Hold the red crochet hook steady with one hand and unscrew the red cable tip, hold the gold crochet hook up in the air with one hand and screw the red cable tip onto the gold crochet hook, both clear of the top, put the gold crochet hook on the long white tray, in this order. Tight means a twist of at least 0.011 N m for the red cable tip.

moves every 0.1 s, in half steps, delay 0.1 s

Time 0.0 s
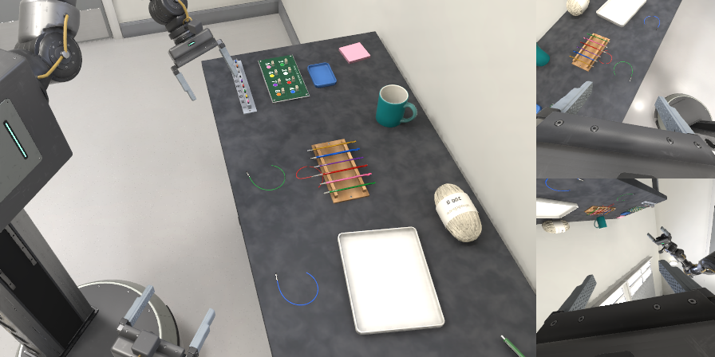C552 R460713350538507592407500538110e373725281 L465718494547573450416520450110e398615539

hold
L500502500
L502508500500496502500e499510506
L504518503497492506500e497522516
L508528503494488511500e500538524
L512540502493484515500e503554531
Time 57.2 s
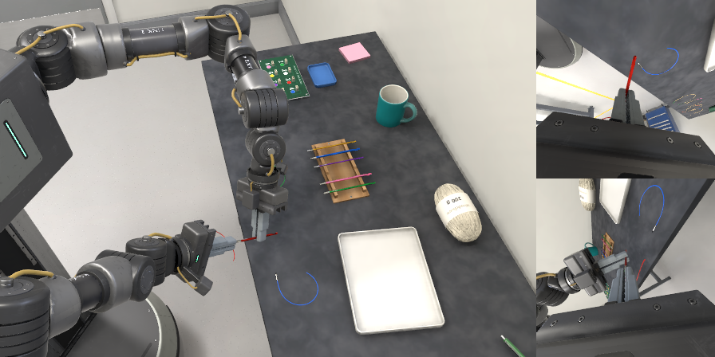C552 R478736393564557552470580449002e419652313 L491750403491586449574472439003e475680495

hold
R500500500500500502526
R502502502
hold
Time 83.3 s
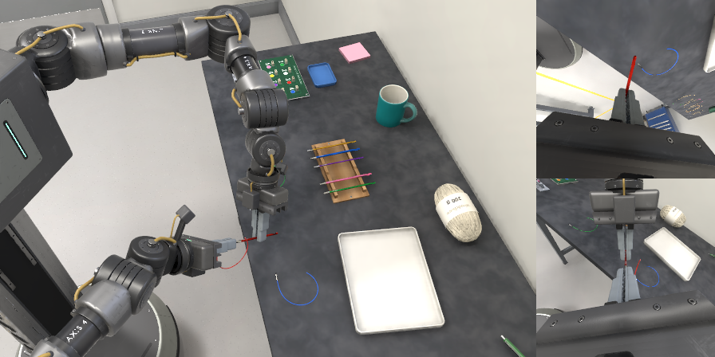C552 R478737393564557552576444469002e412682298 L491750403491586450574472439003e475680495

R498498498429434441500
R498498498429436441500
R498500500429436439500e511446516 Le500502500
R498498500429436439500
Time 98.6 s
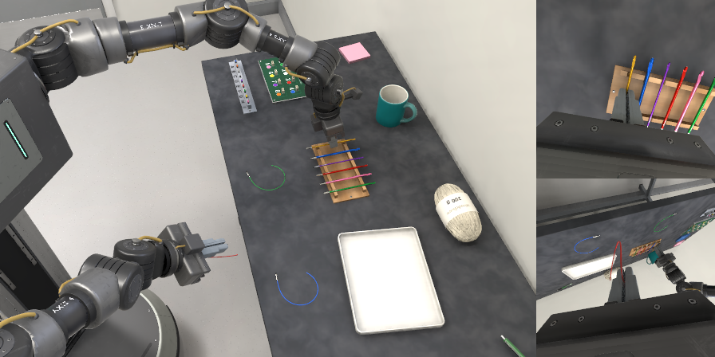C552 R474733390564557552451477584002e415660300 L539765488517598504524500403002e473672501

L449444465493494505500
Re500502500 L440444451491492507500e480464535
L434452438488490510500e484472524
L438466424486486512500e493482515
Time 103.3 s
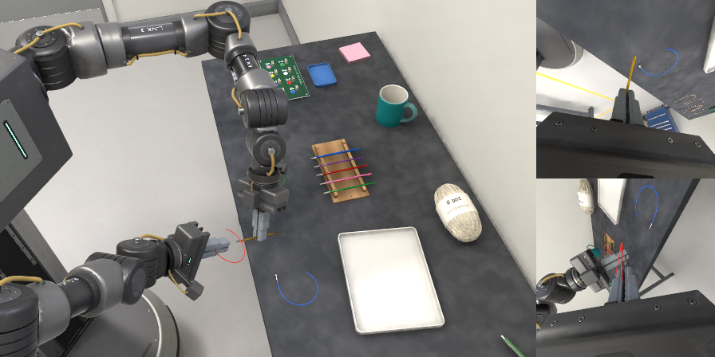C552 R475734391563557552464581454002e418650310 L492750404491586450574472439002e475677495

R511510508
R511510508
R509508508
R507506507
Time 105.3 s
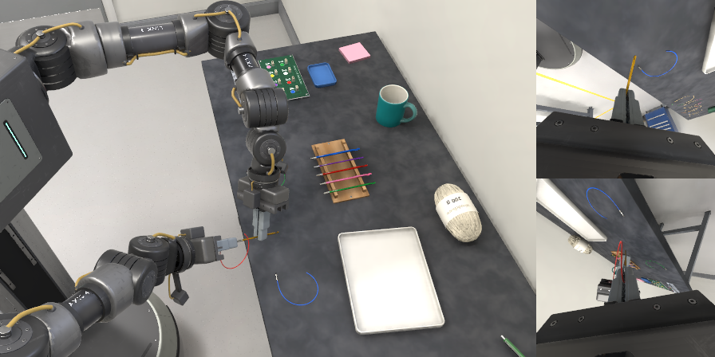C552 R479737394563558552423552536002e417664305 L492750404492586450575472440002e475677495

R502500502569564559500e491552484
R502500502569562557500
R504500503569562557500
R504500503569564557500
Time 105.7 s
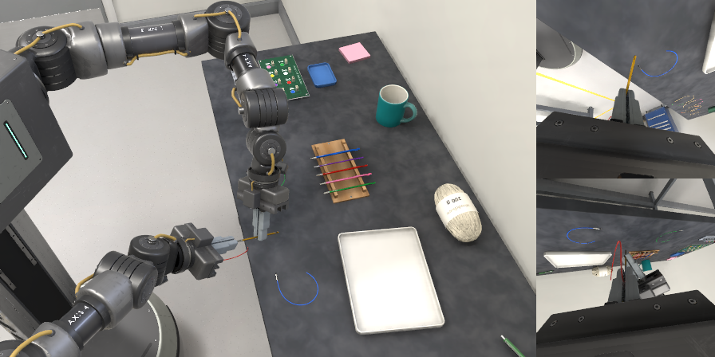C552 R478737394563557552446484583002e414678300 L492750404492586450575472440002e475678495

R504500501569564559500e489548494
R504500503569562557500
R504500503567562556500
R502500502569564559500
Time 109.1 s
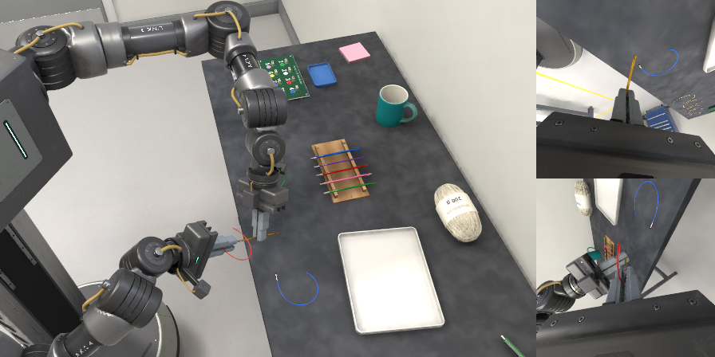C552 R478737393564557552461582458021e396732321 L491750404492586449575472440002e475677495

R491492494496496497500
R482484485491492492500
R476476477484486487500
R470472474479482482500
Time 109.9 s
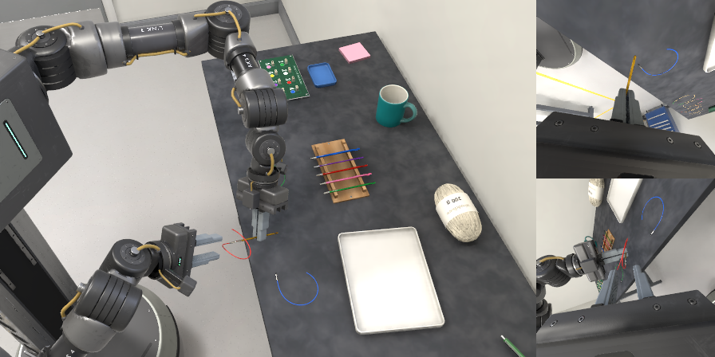C552 R471730387564557552484576437028e397727312 L491750404491586449575472440002e475677495

R500498500435440444500
R500500500435438444500
R500500500433438444500
R500500500433440444500
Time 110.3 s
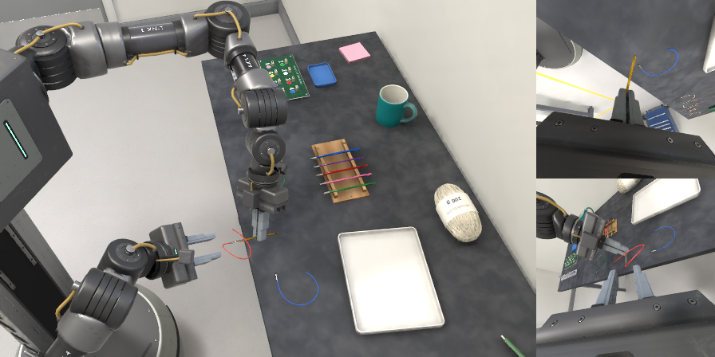C552 R470729387564557552537536415028e398723306 L491750404491586449575472440002e475677495

R500498500433440444500
R500498500433438444500
R500500500433438444500e508468475
R500500500433438442500
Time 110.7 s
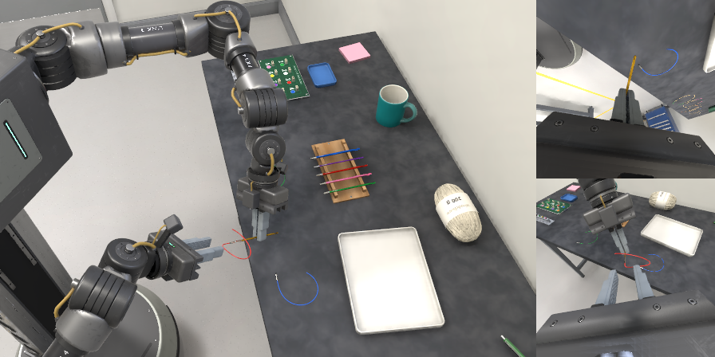C552 R470729387564557552576467444028e400715300 L491750404492586449575472440002e475677495

R498500500433438444500
R498500500433438444500
R500498500435440444500
R500500500435440444500
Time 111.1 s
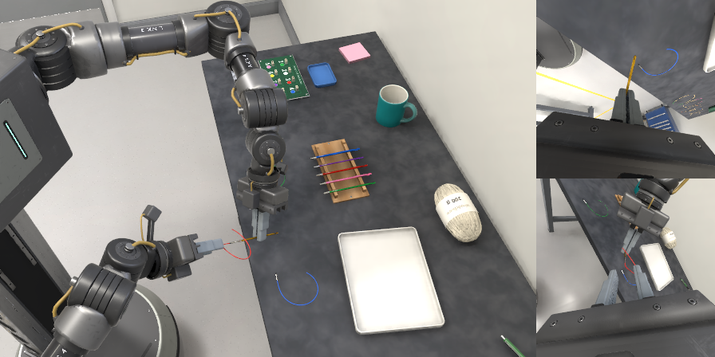C552 R470729387563557552568427497028e401711297 L491750404492586449575472440002e475677495

R498500500433438442500
R498498500433438442500
R498500500433438444500
R500500500433438444500
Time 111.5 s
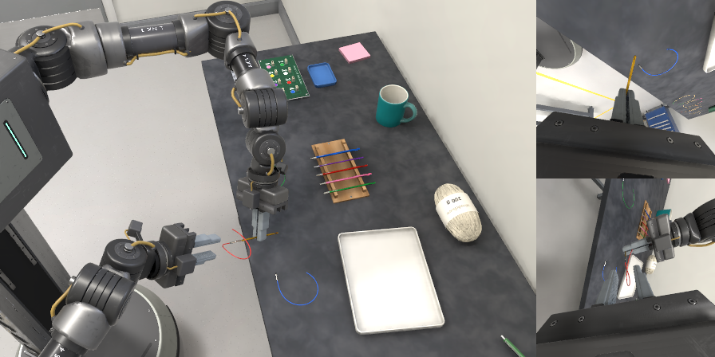C552 R470729387564557552523422558028e402705294 L491750404492586449575472440002e475677495

R500500500433438444500
R500500500433440442500e508462487
R498498500435440442500
R498500500433438444500
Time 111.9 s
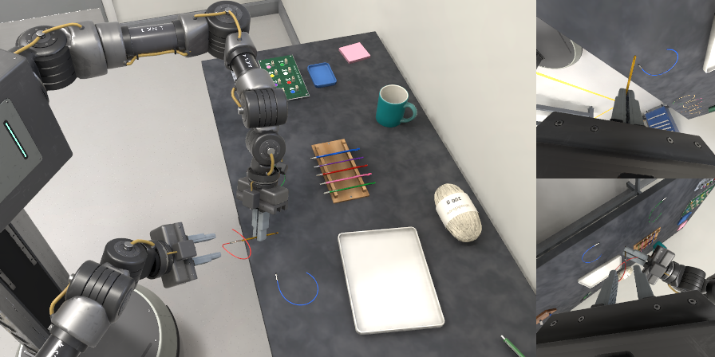C552 R470729387564557552465462586028e404697292 L491750404492586449575472440002e475678495

R498500500433438444500
R500500500433438444500
R500500500435438444500
R500500500433438444500
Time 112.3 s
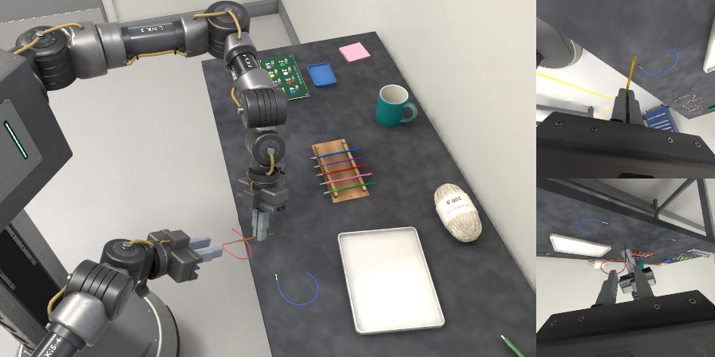C552 R470729387564557552425531558028e406688290 L491750404492586449575472440002e475678495

R500500498433438442500
R500500502437442444500
R508510510451454457500
R521518518466468472500
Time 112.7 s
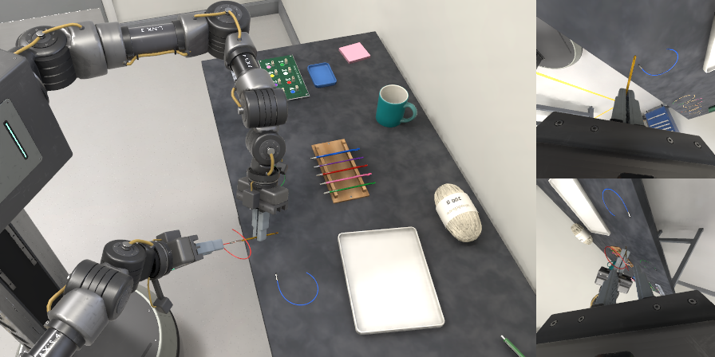C552 R470729387564557552431572506028e407684290 L491750404492586449575472440002e475678495

R528526523473476479500
R528526523475480479500
R525522521481482482500
R518518515486486487500e516484525
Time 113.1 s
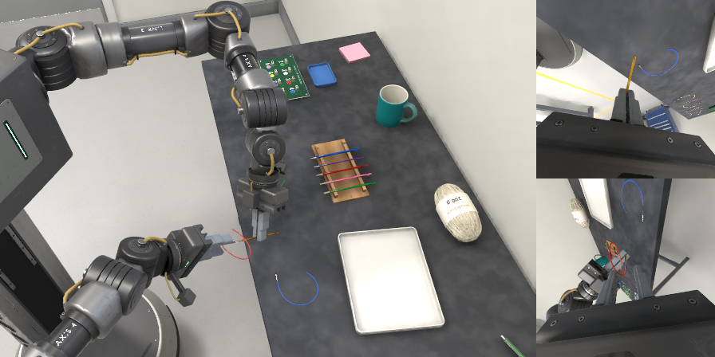C552 R476735392564557552449581473028e411684296 L492750404491586449575472440002e475678495

R511510508491492492500e513474517
R505504505495496495500e510476512
hold
hold
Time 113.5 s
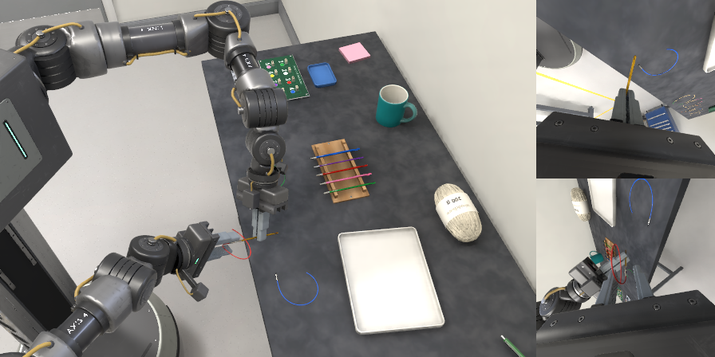C552 R478737393564557552455582465028e413680299 L491750404492586449575472440002e475677495

hold
R500500500500500500472
hold
hold
hold
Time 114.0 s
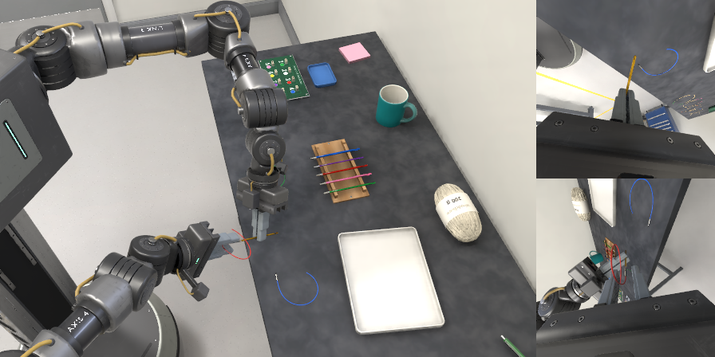C552 R479737394564557552455582466016e413680299 L491750404492586449575472440002e475677495

hold
hold
hold
hold
R498498500509508508500
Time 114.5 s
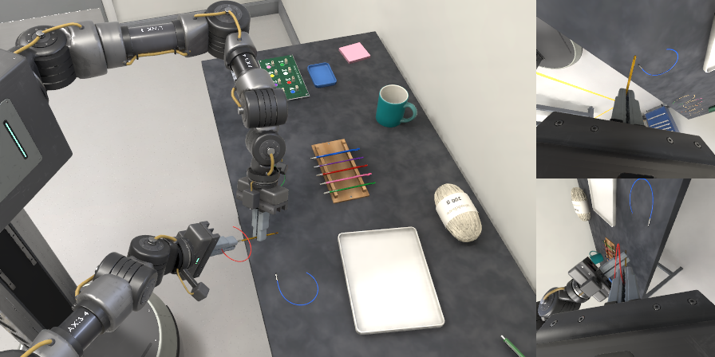C552 R479737394564557552455582466002e413680299 L491750404492586449575472440002e475677495

R498498500521518518500
R500500500535532531500
R500500500546542538500
R500498500558552549500
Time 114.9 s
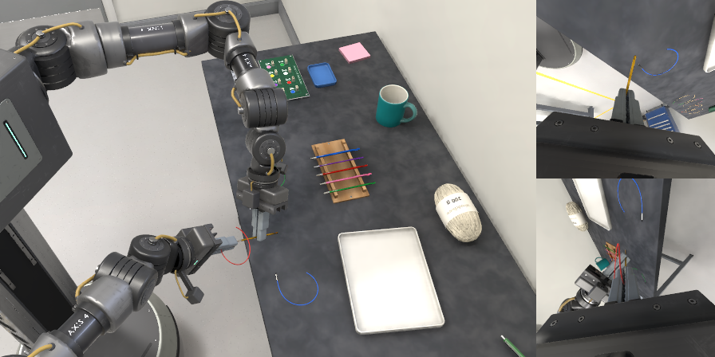C552 R478737394564557552438578490002e413683299 L491750404491586449575472440002e475677495

R500498500566560554500
R500498500569562557500
R500500500569562557500
R500500500569562559500
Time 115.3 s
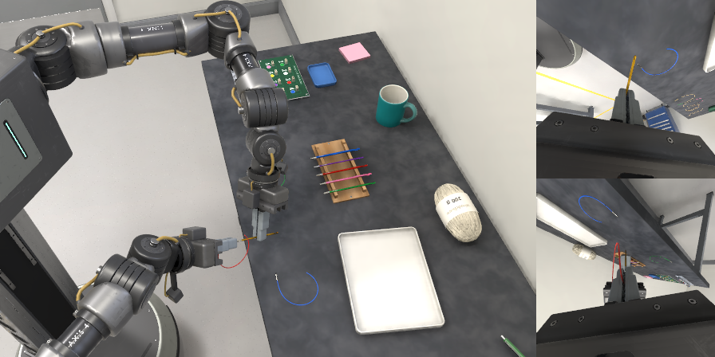C552 R479737394563557552423540550002e410693298 L492749404491586449575472440002e475677495

R500498502569564559500
R500498502567564556500
R500498502569562557500
R500498500569562557500
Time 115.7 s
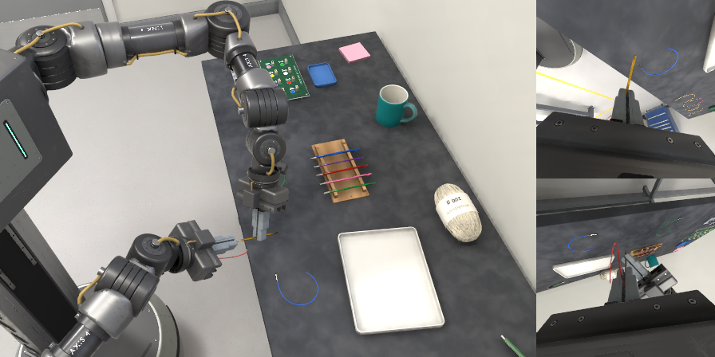C552 R478737394564557552452477585002e407703300 L491749404491586449575472440002e475677495

R500498500569564559500
R500498500569564559500
R500498500569562557500
R500500500569562557500
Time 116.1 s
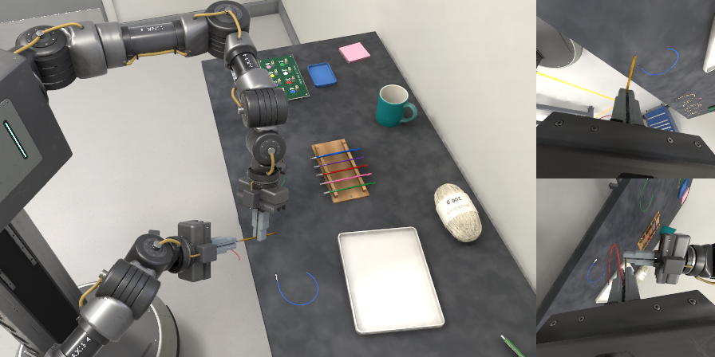C552 R478737394563557552510427568002e404713304 L491749404491586449575472440002e475677495

R500498498569564559500
R500498498567562558500
R500498500567562556500
R500500500567564556500
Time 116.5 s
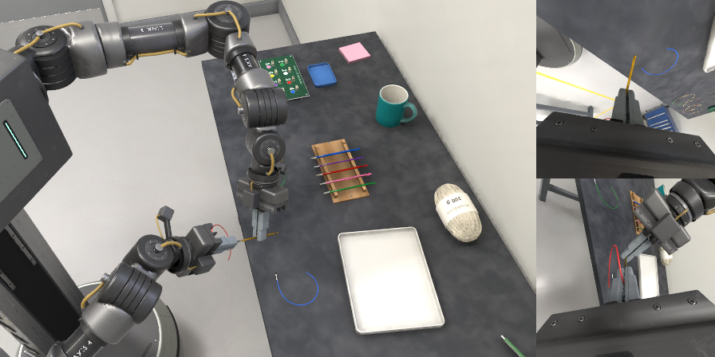C552 R479737394563557552566425502002e400724312 L491750404491586449575472440002e475677495

R500500500569564557500
R500500498569562557500
R500500498569562559500
R500498498569562559500 L500500500500500500500
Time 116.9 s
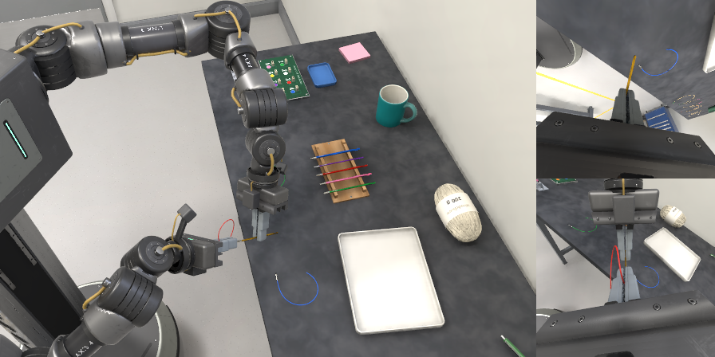C552 R479737394564557552576464446002e397730319 L491750404492586449575472440002e475677495

R500500500567564558500
R500500500567564556500
R498500500567562556500e487522542
R498500500569562559500e494512525
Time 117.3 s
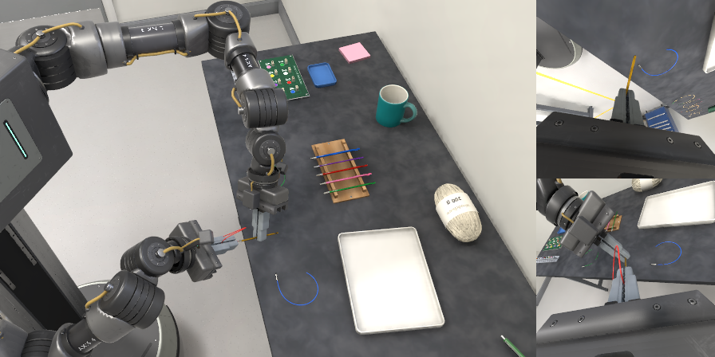C552 R479737394564557552538535414002e394737331 L491750404492586449575472440002e475677495

R498498500569564559500e499502506
R500500500569562557500e498500498
R500500500567562556500e497504508
R498500500562556551500e499502506
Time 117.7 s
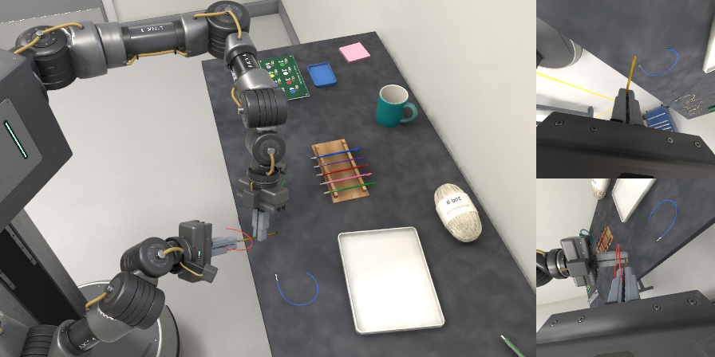C552 R479737394564557552486575435002e394737332 L492750404492586449575472440002e475677495

R498498502555548546500e499502508
R498498500542536536500
R498498500528526523500
R498500500514514513500
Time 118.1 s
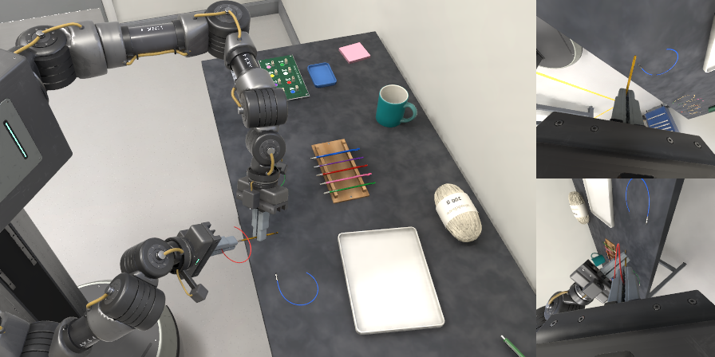C552 R479737393563557552448581475002e393738334 L491750404491586449575472440002e475677495

hold
hold
R500500500500500500526
R498498500
R491492492497496495500
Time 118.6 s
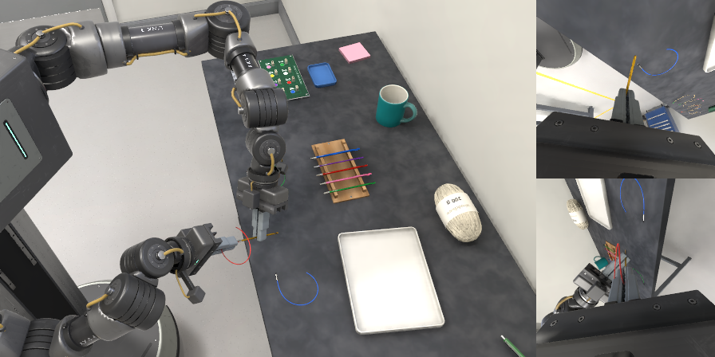C552 R479737394564557552444580480002e393738336 L492750404491586449575472440002e475677495

R482484485491492492500e508490467
R476476477484486487500e514478442
R470472474479480482500e517470426
R470472474475476479500e516464420
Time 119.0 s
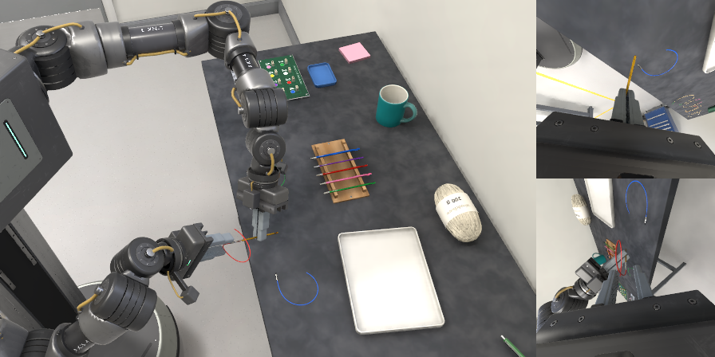C552 R475733390564557552452582469028e394737330 L492750404492586449575472440002e475677495

R474478477472474477500e515454415
R484486487458460464500e515446415
R495496495443446452500e511456437
R500500500434438446500
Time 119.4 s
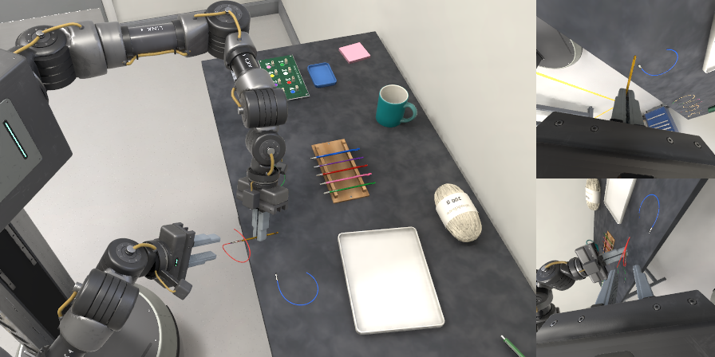C552 R470729387564557552488574434028e397726310 L491750404492586449575472440002e475677495

R500500500433438444500
R500498500433438442500
R500500500431436441500
R500498500431436441500
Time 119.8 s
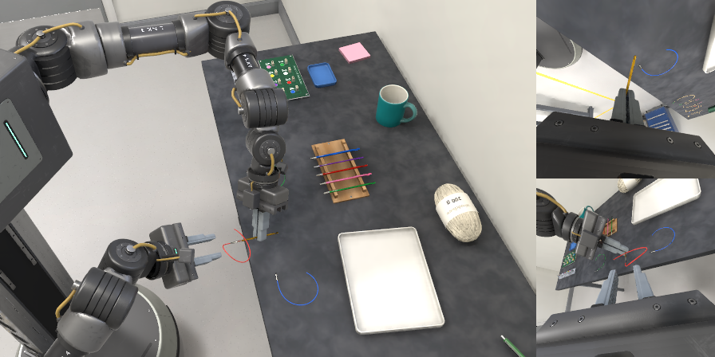C552 R470729387564557552539534414028e398722305 L492750404492586449575472440002e475677495

R500498500431438441500
R500500498433438442500
R500500500431436441500
R498500500431438441500
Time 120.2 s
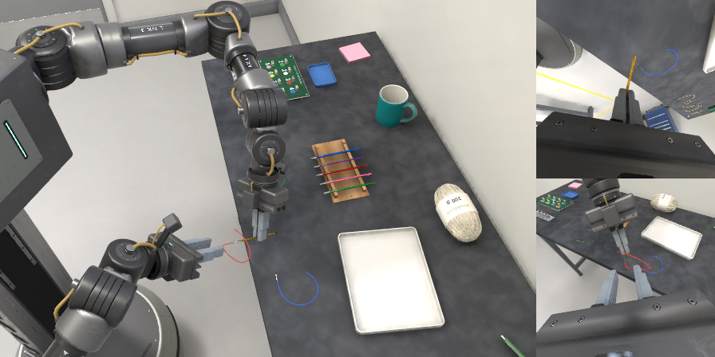C552 R470729387564557552575470441028e399717301 L492750404492586449575472440002e475677495

R498498500433438442500
R500498500431438443500
R500498500431438441500
R500500500431436441500
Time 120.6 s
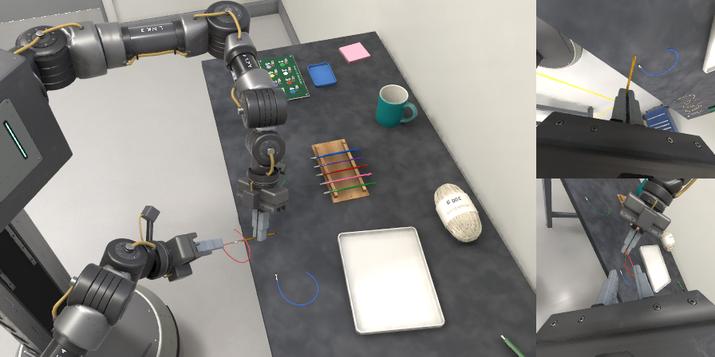C552 R470729387564557552566425503028e401710297 L492750404492586449575472440002e475677495

R498500500431436441500
R498498500431438441500e509462483
R498500502433438442500
R500500500431436441500
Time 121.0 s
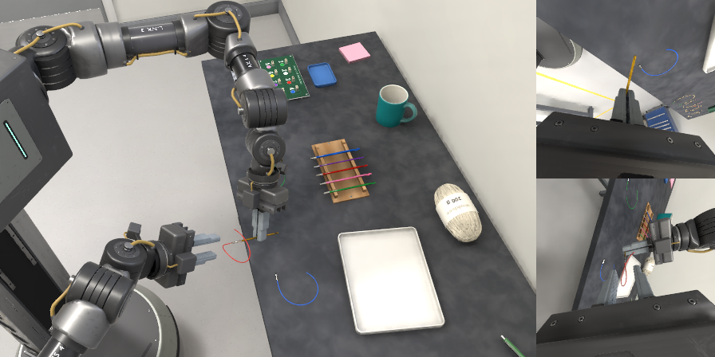C552 R470729387564557552509427568028e403702293 L492750404492586449575472440002e475677495

R500502500431436441500
R500500500431438441500
R498500500431438441500
R498500500431438441500
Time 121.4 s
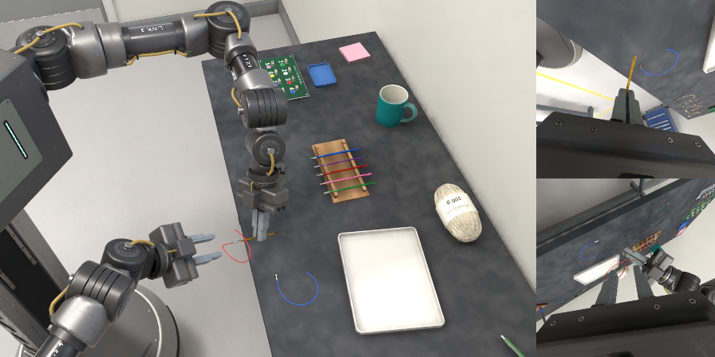C552 R470729387564557552452477585028e405695291 L492750404492586449575472440002e475677495

R498500500431438441500
R500500500433438444500
R500500500433438444500
R500500500431436443500e510456500
